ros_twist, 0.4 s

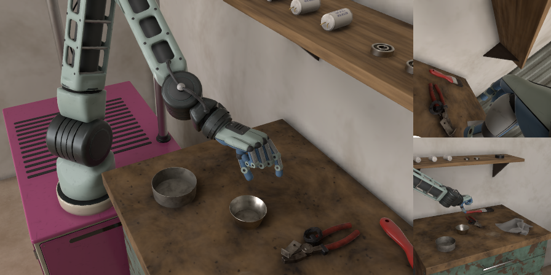R 732 194 156, 48 15 -86, 70 52 48, 34, tips 13 8 105, 13 71 106, 5 37 62, -8 34 55, -18 33 50. Camera 1228 -186 682, -72 37 -58, 46 89 0

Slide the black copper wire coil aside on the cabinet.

twist: {linear: {x: 0.064, y: 0.090, z: -0.105}, angular: {x: -0.48, y: -0.10, z: 0.49}}
gripper: {position: 0.034}
thumb: {thumb_x: 0.000, thumb_y: 0.000, thumb_z: 0.000}
index: {index_x: 0.000, index_y: 0.000, index_z: 0.000}
middle: {middle_x: 0.000, middle_y: 0.000, middle_z: 0.000}
ring: {ring_x: 0.000, ring_y: 0.000, ring_z: 0.000}
little: {little_x: 0.000, little_y: 0.000, little_z: 0.000}
